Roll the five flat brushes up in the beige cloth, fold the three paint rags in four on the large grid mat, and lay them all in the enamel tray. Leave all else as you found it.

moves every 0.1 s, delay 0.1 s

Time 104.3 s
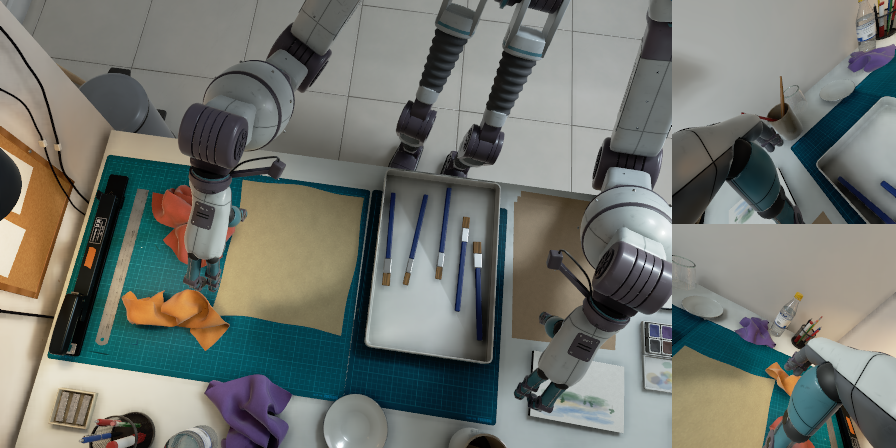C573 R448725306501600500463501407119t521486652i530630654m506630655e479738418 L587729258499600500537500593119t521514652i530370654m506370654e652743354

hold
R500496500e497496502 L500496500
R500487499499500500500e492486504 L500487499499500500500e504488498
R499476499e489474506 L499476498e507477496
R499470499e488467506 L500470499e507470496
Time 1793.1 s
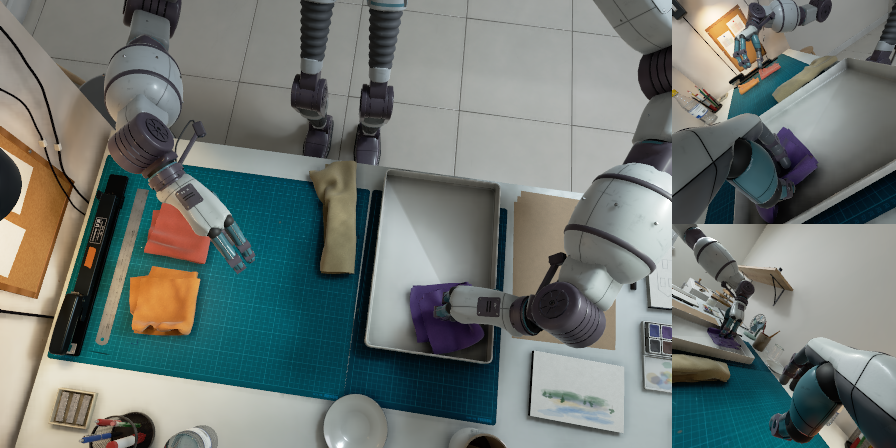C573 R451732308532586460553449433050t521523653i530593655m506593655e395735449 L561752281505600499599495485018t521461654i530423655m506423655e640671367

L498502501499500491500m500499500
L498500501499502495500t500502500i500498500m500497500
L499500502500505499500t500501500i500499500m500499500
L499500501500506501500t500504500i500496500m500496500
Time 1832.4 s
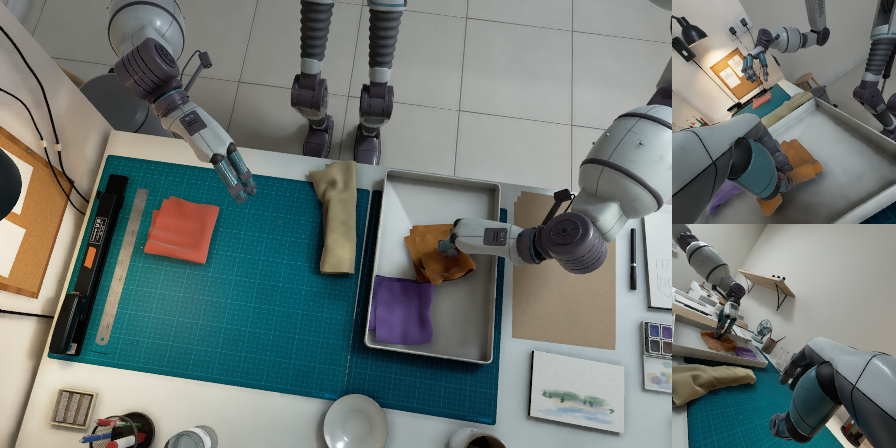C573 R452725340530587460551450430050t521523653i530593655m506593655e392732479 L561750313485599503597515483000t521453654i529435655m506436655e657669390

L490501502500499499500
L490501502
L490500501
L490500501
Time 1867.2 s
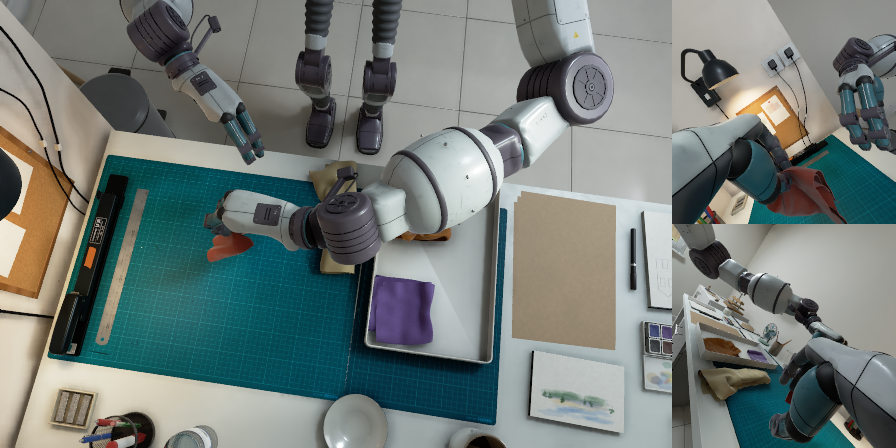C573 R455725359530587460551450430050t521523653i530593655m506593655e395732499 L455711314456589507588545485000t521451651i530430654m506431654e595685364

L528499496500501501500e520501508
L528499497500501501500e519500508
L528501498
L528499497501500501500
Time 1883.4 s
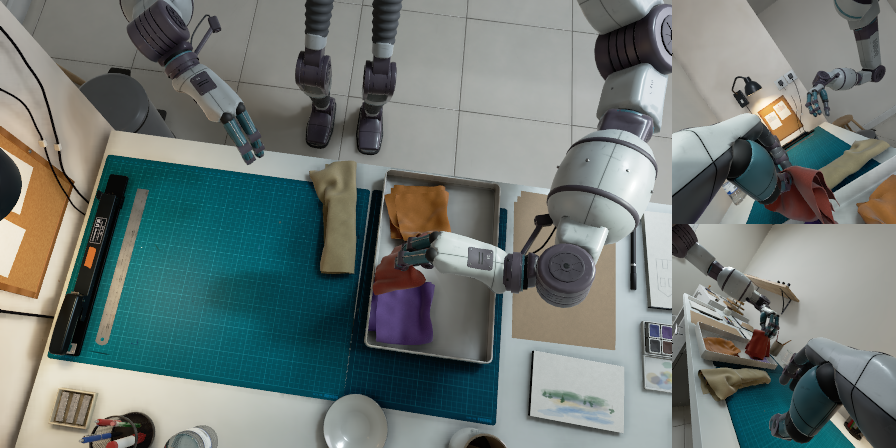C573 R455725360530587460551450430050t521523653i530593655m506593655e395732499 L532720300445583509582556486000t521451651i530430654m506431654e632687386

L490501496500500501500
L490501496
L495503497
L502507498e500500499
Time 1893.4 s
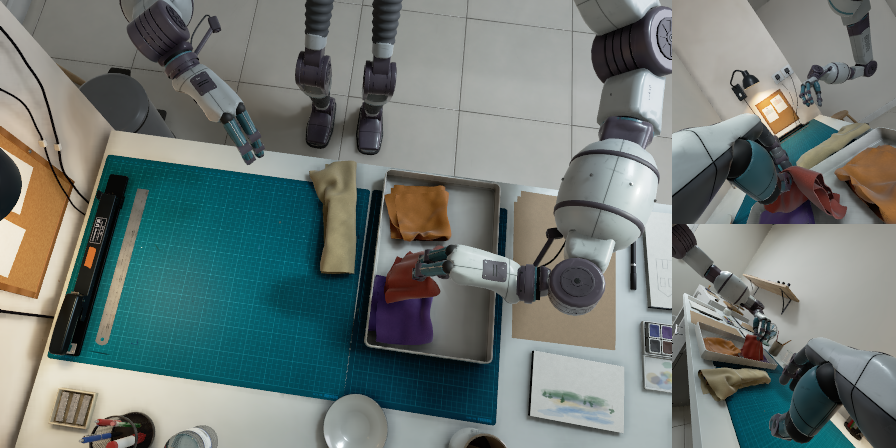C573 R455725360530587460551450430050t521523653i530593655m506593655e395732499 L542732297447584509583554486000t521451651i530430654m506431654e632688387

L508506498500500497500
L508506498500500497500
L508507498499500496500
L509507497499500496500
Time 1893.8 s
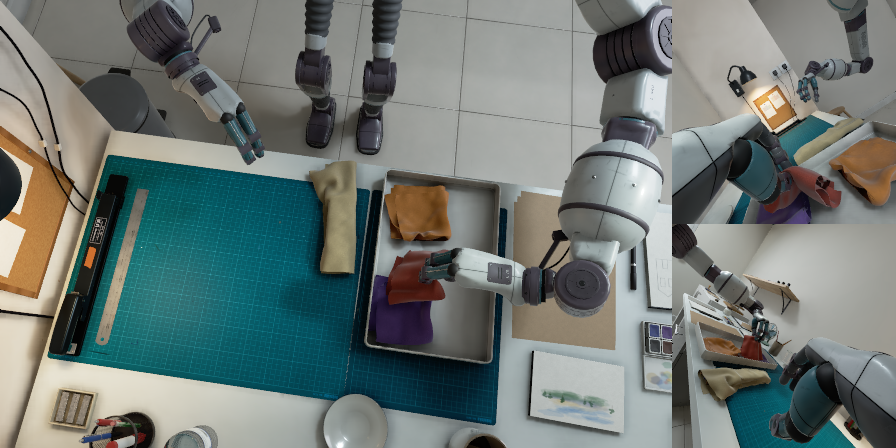C573 R455725359530587460551450430050t521523653i530593655m506593655e395732499 L545734297450586508585551486000t521451651i530430654m506431654e632687387

L508506497499500497500
L506507498500500496500
L505507499500500495500
L504507499499500495500
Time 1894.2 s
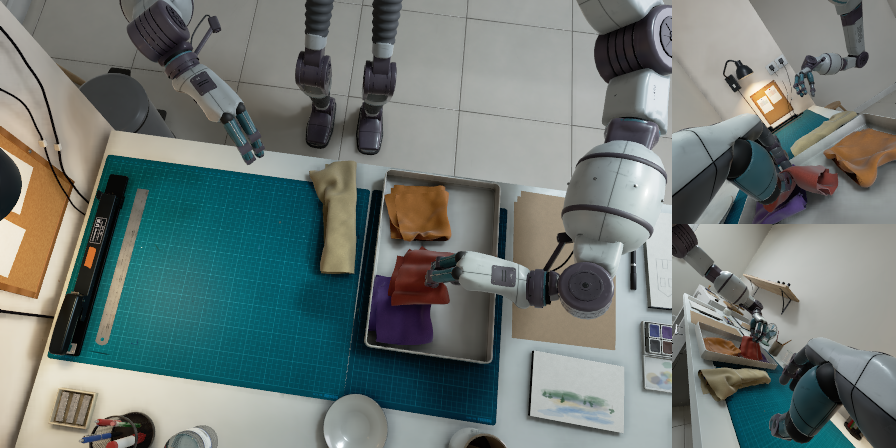C573 R455725360530587460551450430050t521523653i530593655m506593655e395732499 L549737295454588507587547485000t521451651i530430654m506431654e633687387

L504507498499500495500
L504507498499500495500
L504507498499500495500
L504507499499500495500
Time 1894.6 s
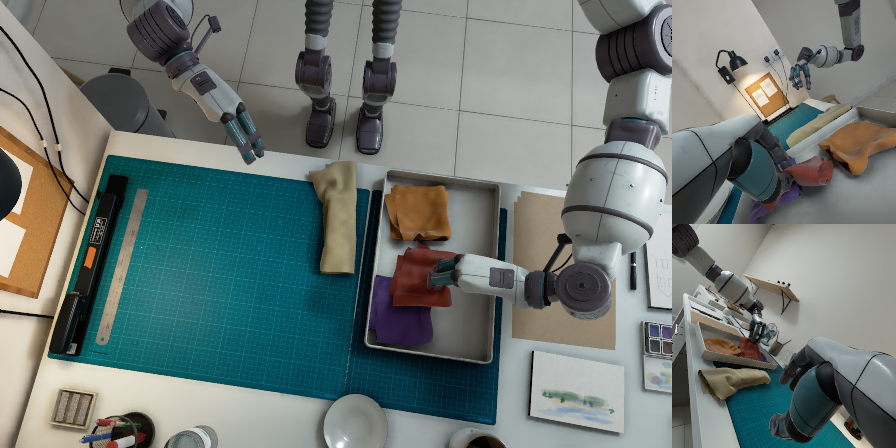C573 R455725360530587460551450430050t521523653i530593655m506593655e395732499 L551740295461592507591540485000t521451651i530430654m506431654e633686386

L504506499499500496500
L503504499
L501502500500500499500
hold
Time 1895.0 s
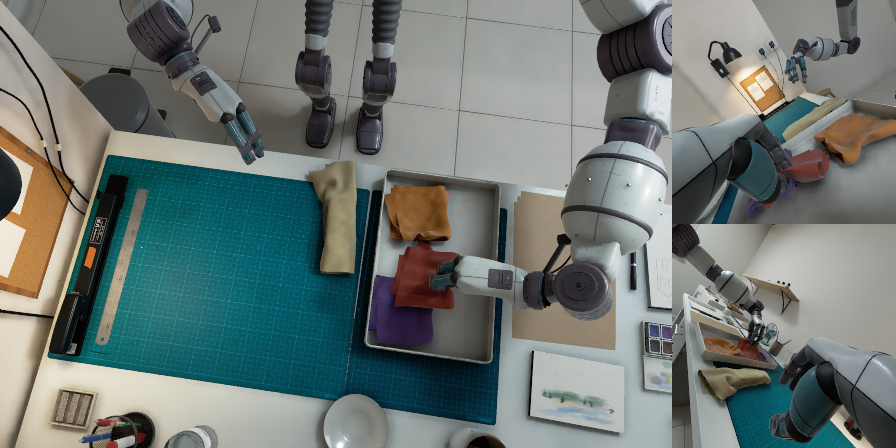C573 R455725360530587460551450430050t521523653i530593655m506593655e395732499 L553743294466594505593535484000t521451651i530430654m506431654e633685386

hold
hold
L498502500499499498500
L496504500499499496500e502495498
L496506500499499494500
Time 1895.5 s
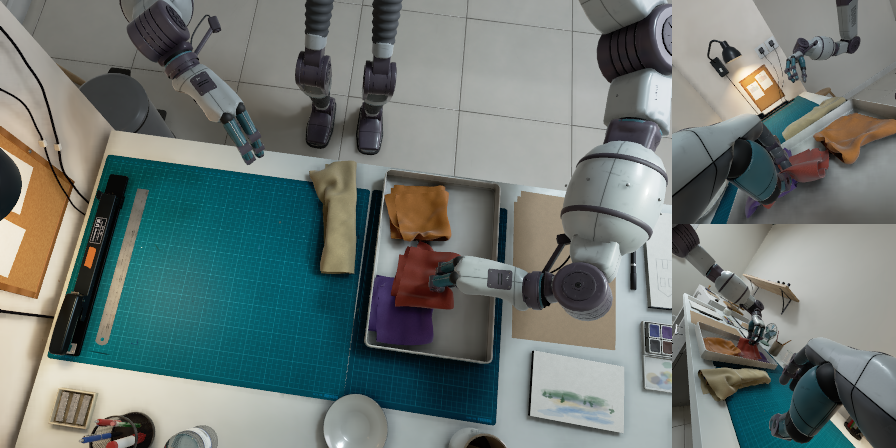C573 R455725359530587460551450430050t521523653i530593655m506593655e395732499 L552743294467594505593533485000t521451651i530430654m506431654e633685386

L496505500499498494500
L496505500499498494500
L496505500499498495500
L495504501499499495500
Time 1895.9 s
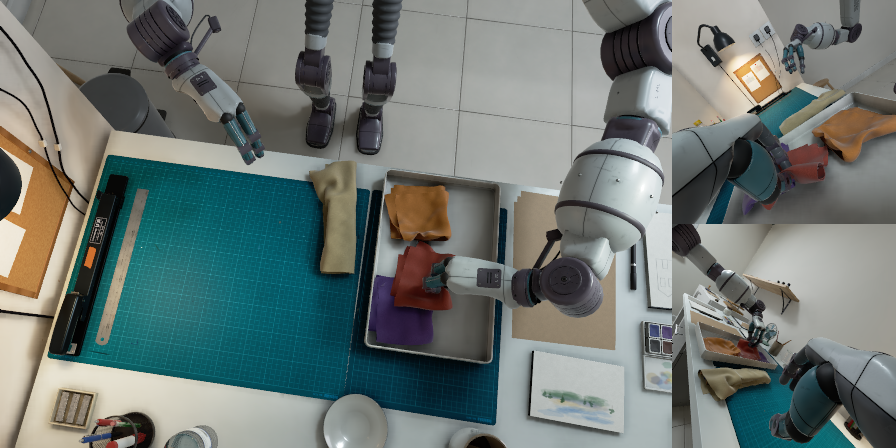C573 R455725359530587460551450430050t521523653i530593655m506593655e395732499 L551746294475597503596525487000t521451651i530430654m506431654e634683385

L494504502500499496500
L494503501500498496500
L494503501499498496500
L494502501499498496500
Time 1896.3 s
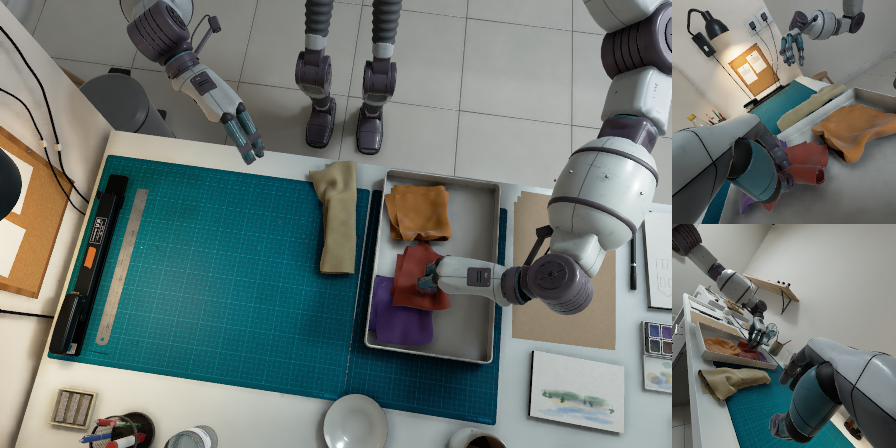C573 R455725359530587460551450430050t521523653i530593655m506593655e395732499 L549748295481598502598519489000t521451651i530430654m506431654e633682384

L494502500499499497500
L496501500500499498500
hold
hold
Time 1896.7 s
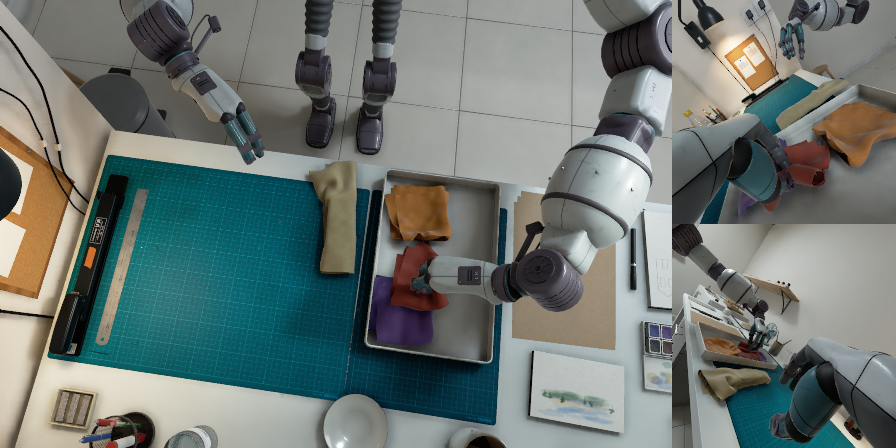C573 R455725360530587460551450430050t521523653i530593655m506593655e395732499 L547749295486599501598514490000t521451651i530430654m506431654e633682384

hold
L502500500500501499500
L505500501500502498500
L506500501500503497500
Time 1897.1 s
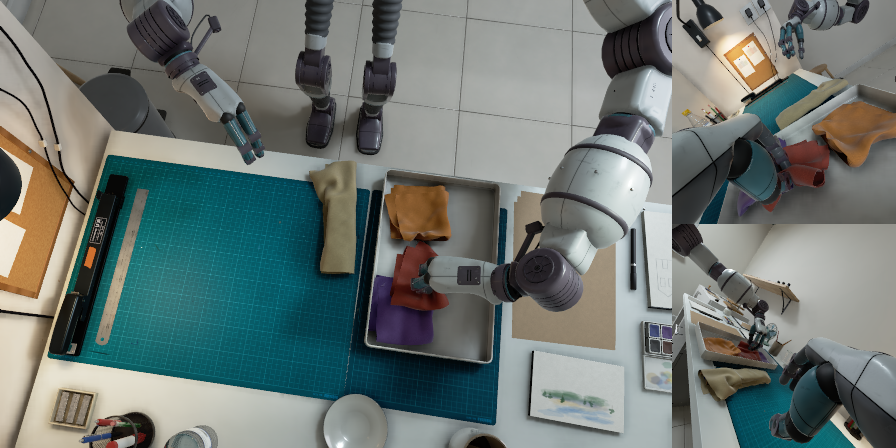C573 R455725360530587460551450430050t521523653i530593655m506593655e395732499 L547748295486599501599514490000t521451651i530430654m506431654e633682384

L506500501500503497500
L505500500499502498500
L506500500500502498500t502490497i500509497
L505500501500502498500t502492498i500508498m500504498
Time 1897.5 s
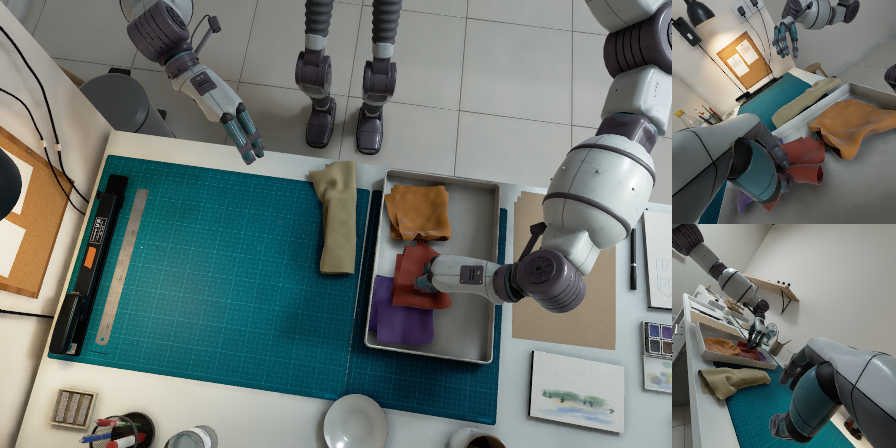C573 R455725359530587460551450430050t521523653i530593655m506593655e395732499 L550748295490600501599510486000t521451651i530430654m506431654e633681383

L503499500500501498500i500507498
L502500500500500498500t501496499i499504498m500502499
L502499499t500501501i500500499m500498500
L502500499500500499500t500508501i500494500m500493500
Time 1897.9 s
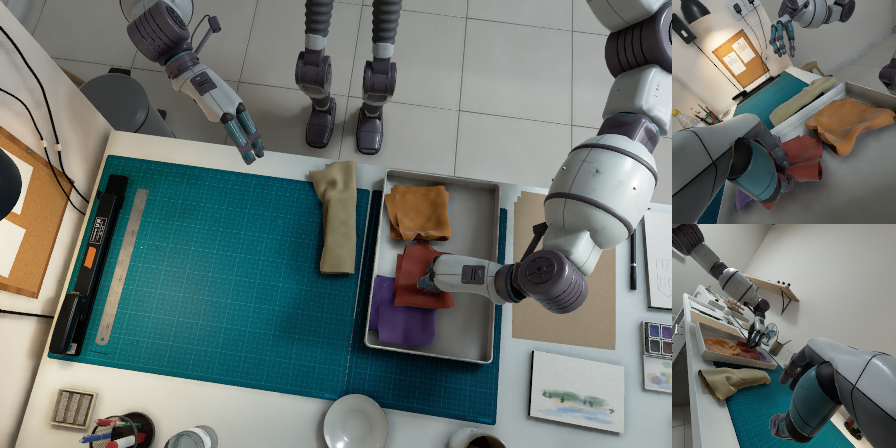C573 R455725359530587460551450430050t521523653i530593655m506593655e395732499 L551748295493600501599507485000t521451652i530430654m506431654e634680383

L503499499499500498500t500506502i500497501m500496501
Lt500509501i500494501m500494500
L502499500500500498500t500503500i500498500m500498500
L502500500t500505500i500495500m500495500
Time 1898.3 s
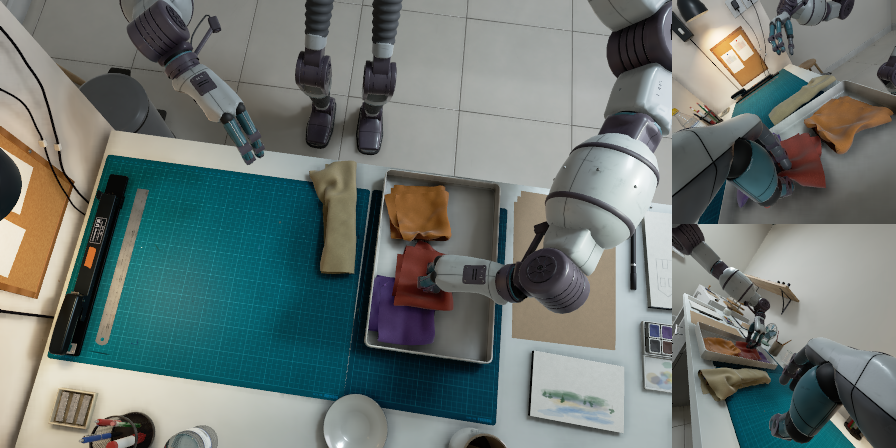C573 R455725359530587460551450430050t521523653i530593655m506593655e395732499 L553748295495600500599505485015t521460653i530425655m506424654e634679383

L502499500500500499500t500501500i500499500m500499500
L502494500t500504500i500496500m500497500
L502488500500500501500t500501500i500499500m500499500
L501485500t500504500i500495500m500496500e505492500
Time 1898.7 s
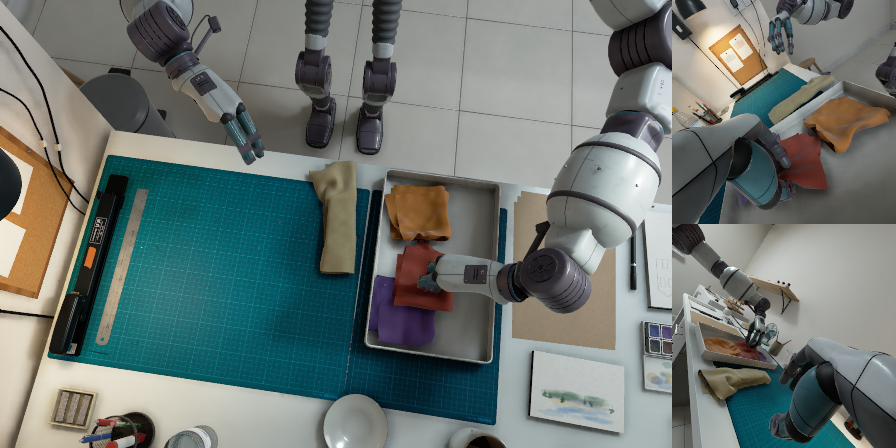C573 R455725359530587460551450430050t521523653i530593655m506593655e395732499 L553747295496600501599504485020t521462653i530422655m506422654e634678383

L501486500500500502500t500501500i500498500m500498500e505492500
L501485499t501504500i500496500m500496500
L501484499501500502500t501502500i500499500m500499500
L498483501501500502500t500503500i500498500m500497500
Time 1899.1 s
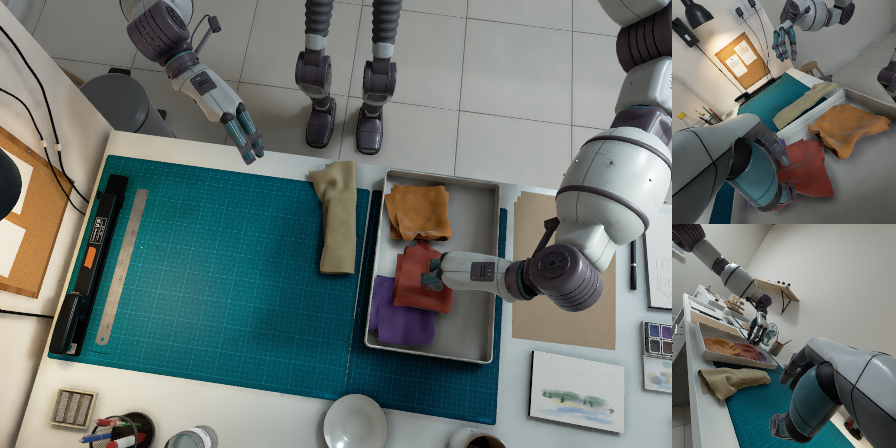C573 R455725359530587460551450430050t521523653i530593655m506593655e395732499 L554741295494600500599506485026t521465653i530418654m506418654e636676383

L496483503501500503500m500499500
L494482504500500503500t500502500i500498500m500498500
L494482504500500503500
L493482504501500504500t500502500i500498500m500498500
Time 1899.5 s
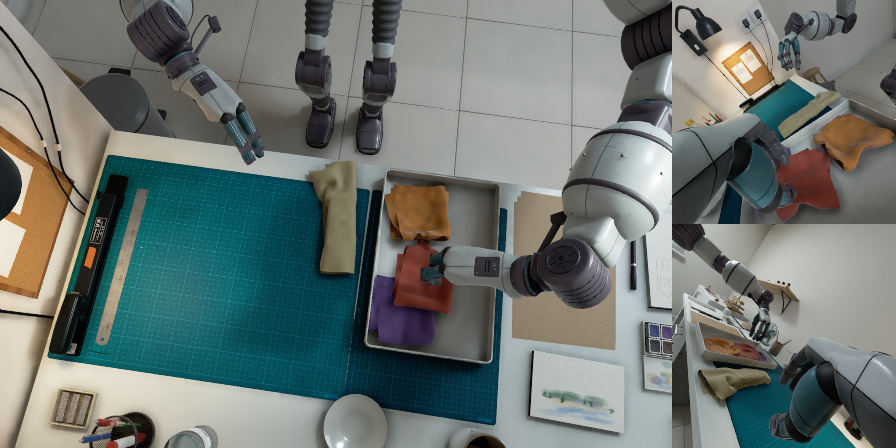C573 R455725359530587460551450430050t521523653i530593655m506593655e395732499 L552733296490599501598510485032t521468653i530416654m506416654e638674383

L494484503
L496490502501500502500
hold
hold
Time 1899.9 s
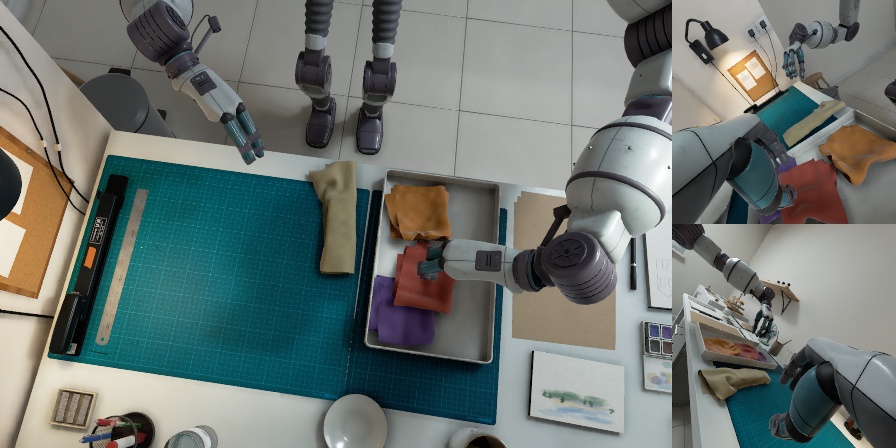C573 R455725359530587460551450430050t521523653i530593655m506593655e395732499 L550727297486599502598514485035t521469653i530414655m505414654e638673384

hold
R509501498502495502500t500499500i500501500m500501500 L490500505500499499500t500502500i500498500m500498500
R518503495503491504500 L479500509499499498500e499498499
R522504493504489504500t500496500i500504500m500504500 L473500511499499498500t500505500i500495500m500495500e498498497
R522505493504489504500t500499500i500501500m500501500 L473500511500499498500t500502500i500499500m500499500
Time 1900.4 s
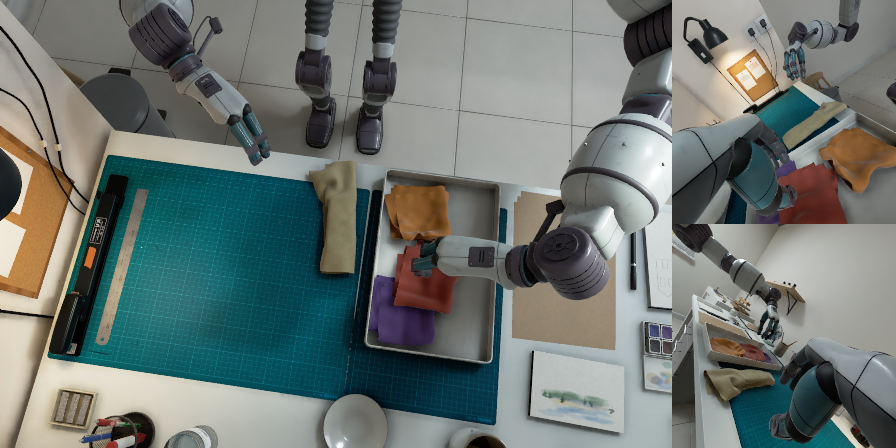C573 R458726359530588464557453432051t521522653i530594655m506594655e393732494 L546727299488599502598512486037t521471653i530413655m505413654e638673384

R523504494504488504500t500496500i500504500m500504500 L474501512500499498500t500504500i500496500m500496500
R523503494504488504500t501499500i500501500m500501500 L474499511499499498500t500502500i500499500m500499500
R523503495505488504500t501496500i500504500m500504500 L474499512499499498500t500505500i500495500m500495500
R523504494504489504500t500499500i500501500m500500499 L474500512500499498500t501502500i500499500m500499500
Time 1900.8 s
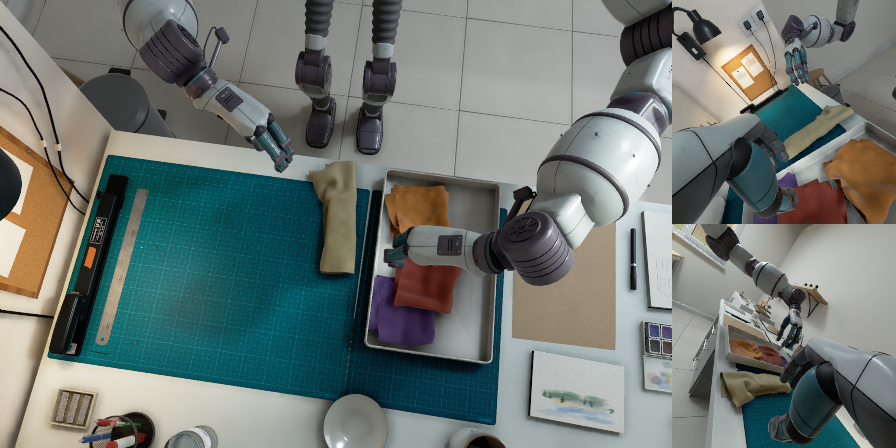C573 R468728357529592474570461441058t521519653i530597655m506598655e390731479 L535727304491600501599509487045t521474653i530409655m505409654e636674382

R522505494503490504500t500496500i500504500m500504500e505500467 L476502511500499498500t501504500i500496500m500496500e493500494
R521506494503491504500t500499500i500501500m500501500e508502470 L476505510500498498500t500501500i500499500m500499500e493500494
R520506494502492504500t500496500i500504500m500504500 L477506510499498497500t500505500i500496500m500496500
R520506494502492504500t500499500i500501500m500501500 L478506511499499497500t500501500i500499500m500499500
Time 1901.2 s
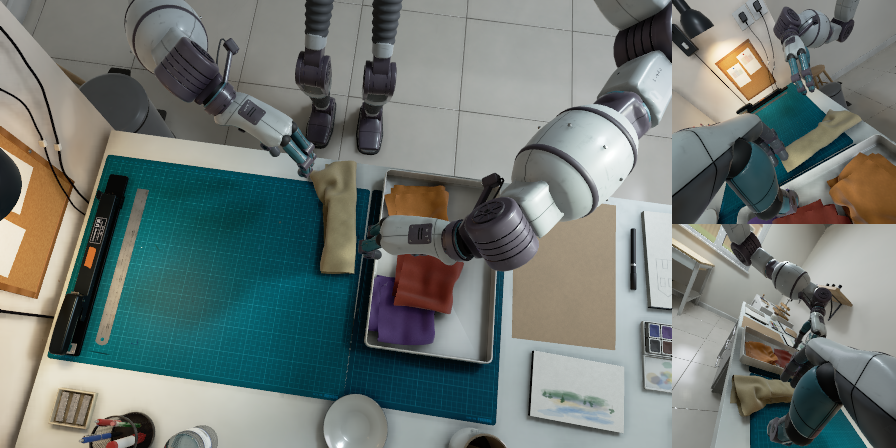C573 R476730355527594482579467449063t521517653i530600655m506600654e391730465 L526728308494600501599506489051t522478653i530406655m505406655e633674380

R520506494502492505500t500496500i500504500m500504500 L478505511500499497500t500504500i500496500m500496500
R521506494502492504500t500499500i500501500m500501500 L477505510500499497500t500501500i500499500m500499500
R521507494502492504500t500495500i500504500m500504500 L477506510500499497500t500504500i500496500m500496500
R521507495502492504500t500498500i500501500m500501500 L478506510499499497500t500501500i500499500m500499500
